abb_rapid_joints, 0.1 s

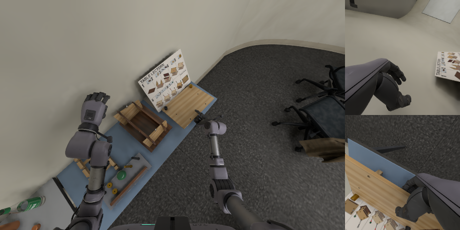R joints 6 0 84 33 -53 131, 575 -178 77, 79 60 -9, -5 -8 -100, 33, tips 15 30 124, 23 78 126, 5 78 126, -11 40 66, -27 38 59. L joints -12 20 138 -1 -39 0, 486 316 385, 76 17 -63, -65 30 -70, 36, tips 15 -22 124, 23 -72 125, 5 -72 125, -13 -72 122, -34 -73 109. Torso joints 556. Base. Head 0 67. Camera 218 0 865, 39 0 -92, 0 -100 0
T_ROB_R: MoveAbsJ [6.4,-0.1,84.0,32.8,-53.0,130.7], vmax, fine, tool0;
T_ROB_R: g_MoveTo 32.9;
T_ROB_R: Set_thumb [14.8,29.7,124.1];
T_ROB_R: Set_index [23.2,77.6,125.8];
T_ROB_R: Set_middle [5.0,77.6,125.6];
T_ROB_R: Set_ring [-11.3,40.0,65.5];
T_ROB_R: Set_little [-27.0,37.5,59.4];
T_ROB_L: MoveAbsJ [-12.1,19.6,137.6,-0.7,-39.5,0.0], vmax, fine, tool0;
T_ROB_L: g_MoveTo 35.5;
T_ROB_L: Set_thumb [15.0,-21.6,124.0];
T_ROB_L: Set_index [22.8,-72.3,125.2];
T_ROB_L: Set_middle [5.0,-72.0,125.3];
T_ROB_L: Set_ring [-13.0,-72.3,121.9];
T_ROB_L: Set_little [-33.5,-73.0,109.3];
Set_torso [556.2];
Set_base [0.0,0.0,0.0];
Set_head [0.0,67.0];

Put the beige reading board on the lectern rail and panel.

T_ROB_R: MoveAbsJ [3.7,0.3,84.4,39.2,-44.3,127.1], vmax, fine, tool0;
T_ROB_R: g_MoveTo 29.3;
T_ROB_R: Set_thumb [14.7,31.9,124.2];
T_ROB_R: Set_index [23.2,75.9,124.8];
T_ROB_R: Set_middle [5.0,76.4,125.1];
T_ROB_R: Set_ring [-11.5,40.3,65.3];
T_ROB_R: Set_little [-27.2,38.1,59.0];
T_ROB_L: MoveAbsJ [-12.0,19.5,137.5,-0.6,-39.4,-0.1], vmax, fine, tool0;
T_ROB_L: g_MoveTo 36.0;
T_ROB_L: Set_thumb [14.9,-21.5,124.0];
T_ROB_L: Set_index [22.9,-72.3,125.2];
T_ROB_L: Set_middle [5.0,-71.7,125.6];
T_ROB_L: Set_ring [-13.0,-72.4,121.9];
T_ROB_L: Set_little [-33.1,-73.2,109.3];
Set_base [0.1,0.0,0.0];
Set_head [0.1,67.0];
